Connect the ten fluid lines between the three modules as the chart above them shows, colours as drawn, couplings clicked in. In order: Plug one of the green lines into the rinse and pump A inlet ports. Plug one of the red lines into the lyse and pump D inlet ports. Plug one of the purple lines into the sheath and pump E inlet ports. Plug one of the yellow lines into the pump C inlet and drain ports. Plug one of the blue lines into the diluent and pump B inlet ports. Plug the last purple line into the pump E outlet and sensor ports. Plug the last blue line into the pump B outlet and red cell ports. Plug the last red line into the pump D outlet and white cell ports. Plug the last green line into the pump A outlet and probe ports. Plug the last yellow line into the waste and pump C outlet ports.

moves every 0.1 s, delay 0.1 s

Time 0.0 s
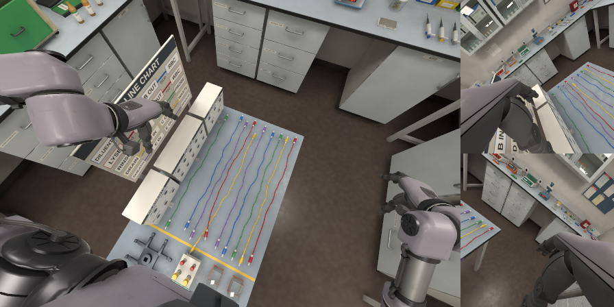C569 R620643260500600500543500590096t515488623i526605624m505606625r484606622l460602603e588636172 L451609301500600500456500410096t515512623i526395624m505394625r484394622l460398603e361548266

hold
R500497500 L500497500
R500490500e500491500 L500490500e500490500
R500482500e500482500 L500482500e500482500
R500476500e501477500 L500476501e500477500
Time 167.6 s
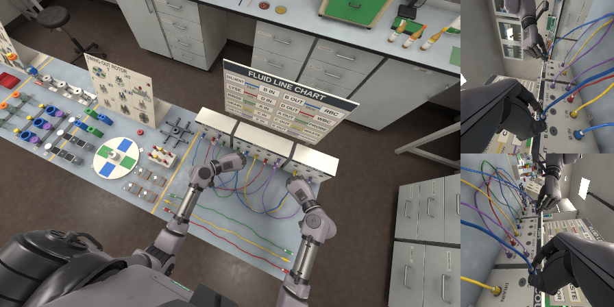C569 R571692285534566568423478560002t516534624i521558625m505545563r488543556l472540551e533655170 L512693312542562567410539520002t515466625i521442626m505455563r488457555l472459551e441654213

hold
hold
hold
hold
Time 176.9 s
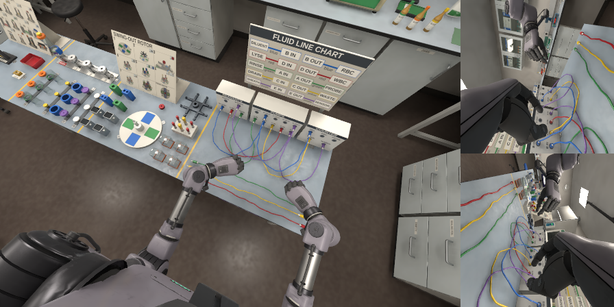C569 R568693277529569566421478557011t515528624i522564626m505544574r489540566l473538559e534654164 L508692305544566561411539523011t515472624i522436626m505457574r489460566l473462559e437654210

hold
R505508486506508500500t500501500i500499500 L483506498503490498500t500499500i500502500
R509515472512517499500 L467512495505480496500t500494499i499506499m500500499r500500499l500500499
R509519464512522499500 L461516491504476495500t500499500i500502500m500499500r500500501l500500501
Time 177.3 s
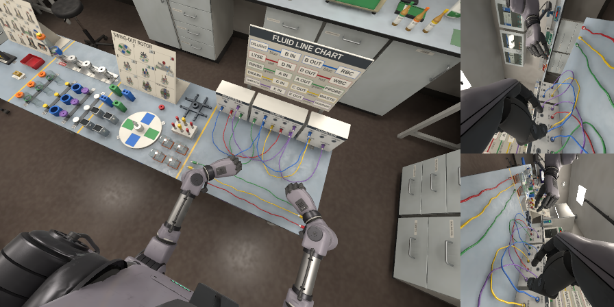C569 R570694274534565568426475562010t515528624i522564626m505544574r489540566l473538559e534654161 L503694306539563567410540515010t515471624i522436626m505457574r489460566l473462559e435653207

R510515471510523500500 L464513495504475496500i500499500m500500501l500500501
R510513476508524501500 L466512498503474497500m500500501r500500501l500500501
R508514475507525501500 L467512496502474498500
R507513478505525501500 L469511496501474499500
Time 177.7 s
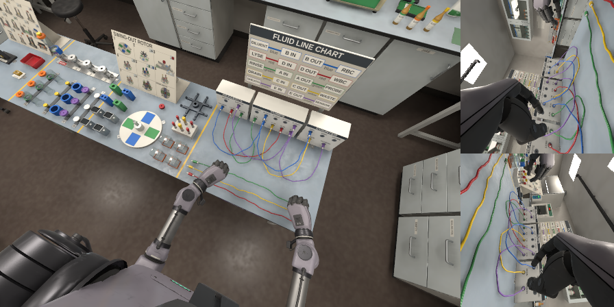C569 R575700261556557561450465579010t515529624i522563626m505544574r489540566l473538559e527649148 L487700304516559579412545485009t515470624i522437625m505457575r489460567l473462560e428649196

R507512481504526502500 L470511497500474499500
R507513482502527503500e477497503 L469513498499472500500
R507515482501528503500 L469514498498472502500
R508514483499527503500 L472514498497473502500
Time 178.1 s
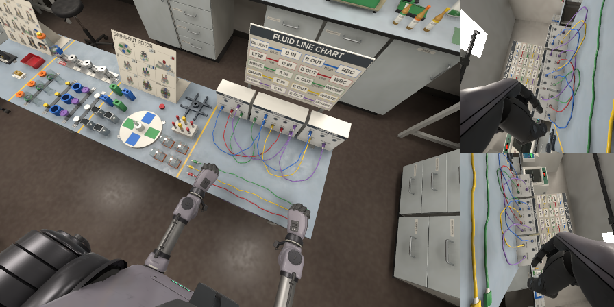C569 R578706252573556539483459590010t515529624i522563626m505544574r489540566l473538559e517647146 L473705303486560579425545453009t515471624i522437625m505457575r489460567l473462560e429647189

R507514485498527502500 L472515499496474503500
R507515485496525502500 L474516500494475504500
R506515486494524503500 L474517500493477506500
R508517486492524503500 L474519500492477507500
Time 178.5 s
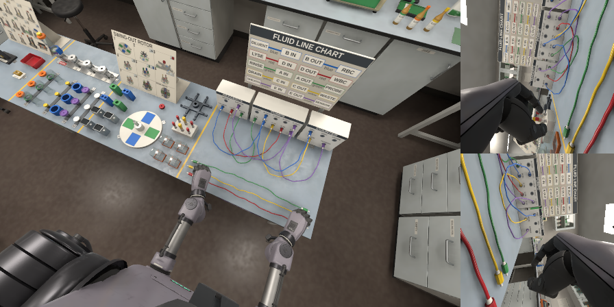C569 R582713243579561503524464590010t515529624i522563626m505544574r489540566l473538559e509648154 L458712302453563562448537423009t515471624i522437625m505457575r489460567l473462560e434648191

R508517487491523503500 L475519500492478507500
R506515489491520503500 L479516501492482507500
R505512491492515503500 L483513501493486506500
R504508495494510502500 L489509501495491504500
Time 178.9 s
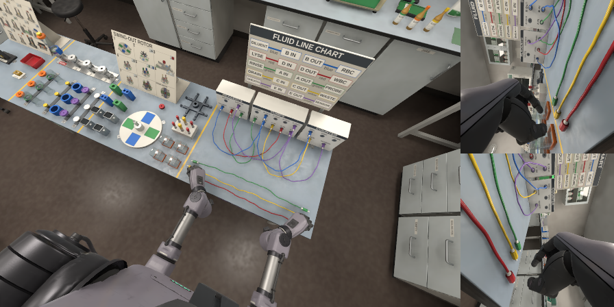C569 R584720236573563474550476583010t515529624i522563626m505544574r489540566l473538559e511650162 L448719302434563540467523408009t515471624i522437625m505457575r489460567l473462560e436650198

R503505497496506501500 L494506501497494503500
L497503500
hold
hold
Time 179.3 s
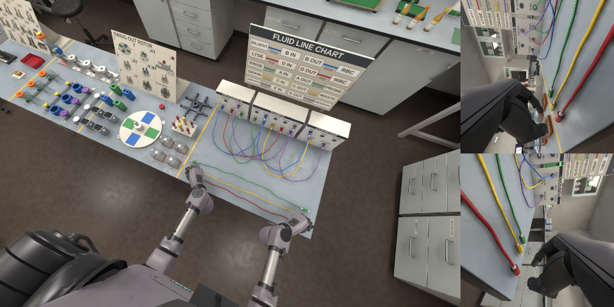C569 R585721235571562467555480581010t515529624i522563626m505544574r489540566l473538559e512651164 L446721302430562535472520406009t515471624i522437625m505457575r489460567l473462560e436651201

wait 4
R501500501 L501500501
hold
hold
hold
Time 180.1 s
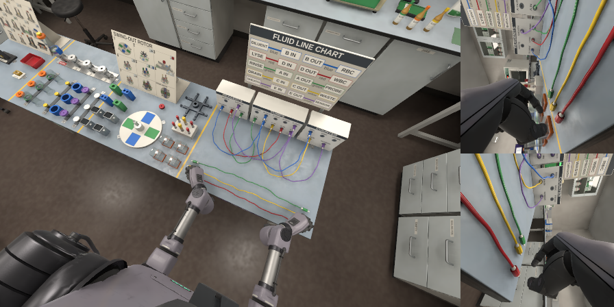C569 R585721236571562468555480581010t515529624i522563626m505544574r489540566l473538559e512651165 L446721302430562535471520406009t515471624i522437625m505457575r489460567l473462560e437651201

R501511501 L501510501
R501520502500501501500 L503520503499499499500
R501519503 L503520503
R500515502500500500500 L501515501500500500500
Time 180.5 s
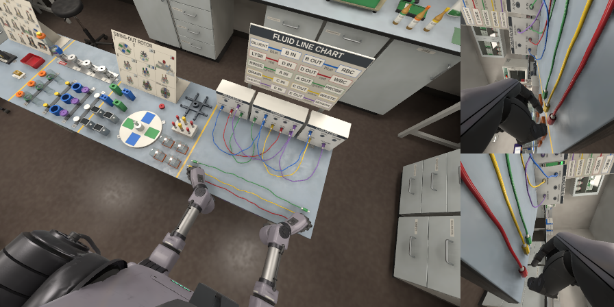C569 R586727236570563467556480581010t515529624i522563626m505544574r489540566l473538559e515652168 L447727303430563534472520406009t515471624i522437625m505457575r489460567l473462560e438652205

R500512500 L500512499
R500509500 L500508500
L500504500
Rt502500500
